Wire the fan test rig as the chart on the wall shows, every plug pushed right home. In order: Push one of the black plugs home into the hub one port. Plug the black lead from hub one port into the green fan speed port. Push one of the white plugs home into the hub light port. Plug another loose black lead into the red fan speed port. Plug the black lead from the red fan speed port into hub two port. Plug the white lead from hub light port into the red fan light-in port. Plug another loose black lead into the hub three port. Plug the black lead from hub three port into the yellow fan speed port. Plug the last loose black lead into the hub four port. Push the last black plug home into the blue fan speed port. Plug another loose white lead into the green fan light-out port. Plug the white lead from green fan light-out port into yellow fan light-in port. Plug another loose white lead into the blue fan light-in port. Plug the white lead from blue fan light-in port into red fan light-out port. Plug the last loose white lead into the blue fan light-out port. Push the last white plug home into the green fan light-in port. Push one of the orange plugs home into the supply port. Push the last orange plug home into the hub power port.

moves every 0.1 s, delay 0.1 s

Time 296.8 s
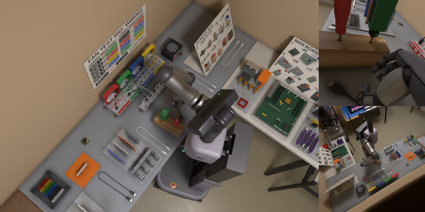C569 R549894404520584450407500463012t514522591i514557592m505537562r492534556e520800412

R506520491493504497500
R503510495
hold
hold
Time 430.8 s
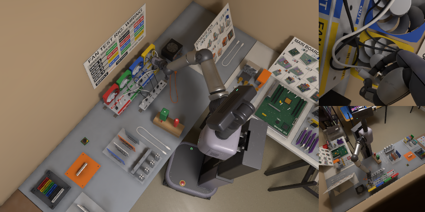C569 R513891491518562577402502521000t515530591i515547592m505538552r491537545e573803441

hold
hold
R500502499
R499505499500500501500
R498509499501500502500
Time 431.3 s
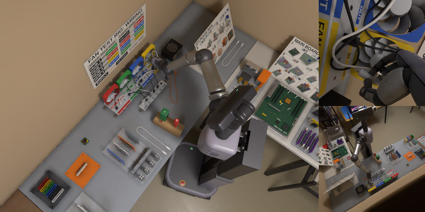C569 R513892491518562577402502521000t515530591i516547592m505538552r491537546e573803441

R497512499501499502500
R497513499501499502500
R497512499500499502500
R497510499
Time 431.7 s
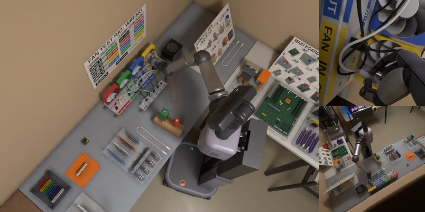C569 R512896491516561577402500521000t515530591i516547592m505538552r491537546e571806441

R498507499500500502500
R499504499
hold
hold
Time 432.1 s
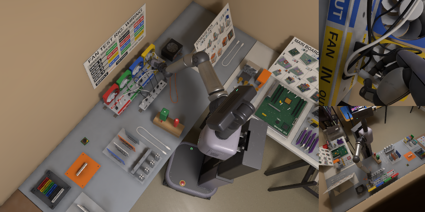C569 R511898491515562577402498521000t515530591i516547592m505538552r491537546e569808441

hold
hold
hold
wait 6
R502501499505500499500
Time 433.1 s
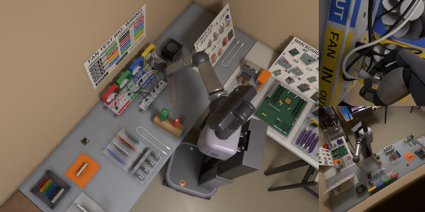C569 R511898491515562577402498521000t515530591i516547592m505538552r491537546e569809441

R504503498508500499500
R504504498508500499500
R503504499t502520488i504480486m500500501
R501503500t503523484i505478482
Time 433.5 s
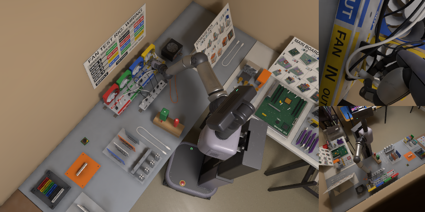C569 R512899491516557581402498521000t515530591i516547592m505538552r491537546e568810440

R501503501t504525481i506475479
Rt505528478i507473475
R501502501t506530474i508472471
R501502501t507531471i509471468
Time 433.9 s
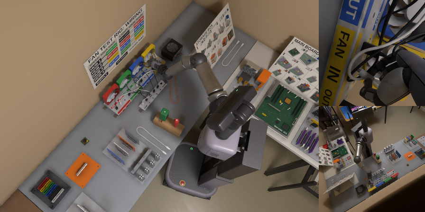C569 R512900491516556582402497521000t515530591i515547592m505538553r491537546e567811440

Rt506531471
R501503500
hold
R501503499
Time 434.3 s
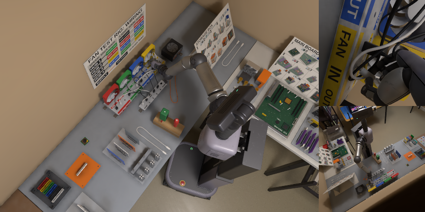C569 R512900491516555582402497521000t514533590i515550592m505538553r491537546e567811440

hold
hold
hold
R501501500
R501499499
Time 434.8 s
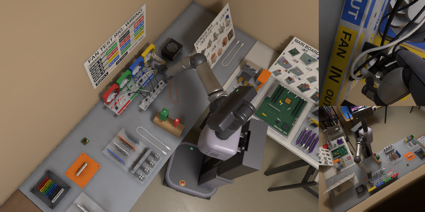C569 R512900491516555582402497521000t514534590i515551592m505538553r491537546e567811440

hold
R501498500
R501498500
R501498500
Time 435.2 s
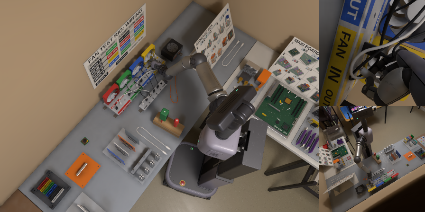C569 R512900491516556582402497521000t514534590i515551592m505538553r491537546e567811440

R501498500
R500498500
Rt506526474i509468470
Rt506524479i508469475m500500499
Rt505521483i507472480m500501498r500501499
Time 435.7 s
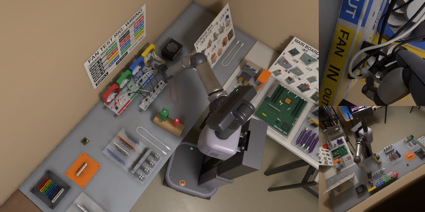C569 R512899491516556582402497521000t514534590i515551592m505538553r491537546e567811440

R501499499t504517487i506475484
Rt502514490i504478488r500500499
hold
Ri504480487m500499501r500500501
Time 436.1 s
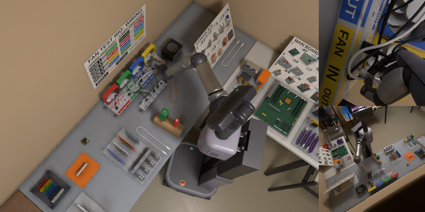C569 R512899491516555582402497521000t515531591i515548593m505539551r491537546e567810440

hold
hold
hold
R501499499501500502500
R502500498501499503500
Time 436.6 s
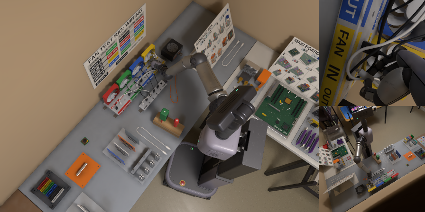C569 R512899491516556582402497521000t515530591i516547593m505538552r491537547e567810440

hold
Rt503519487i504480485m500500501r500499500
R501501499t503523484i505477482
R501501500500500500500t504525480i506475478
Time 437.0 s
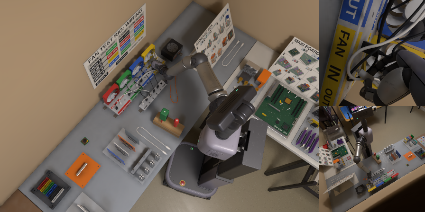C569 R513899491514555582402495520000t515530591i516547593m505538552r491537547e568811440

R500501500t505528477i507473474
R500501501t506530474i508472471
R500502500t507531470i509470467
Re502504501
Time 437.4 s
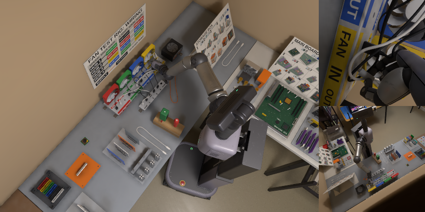C569 R513900491514556582402495520000t514531591i515548593m505538553r491536547e568811440

R501502499
R501502499t506529471
hold
hold
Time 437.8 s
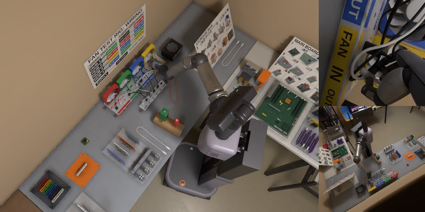C569 R513900491514556582402494520000t514533590i515550592m505538553r491536547e568812441

R500502500
hold
R500501500
R500499500
